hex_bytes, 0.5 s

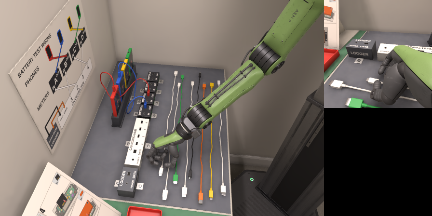R -3 812 485, -12 82 -56, -98 0 20, 8, tips 17 30 106, 18 63 107, 6 43 75, -10 40 67. Base. Camera 824, 0 73 69, 100 0 0

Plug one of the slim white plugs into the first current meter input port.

7AF8008838148077FBEB9800800800800800800800800800800800800800800800
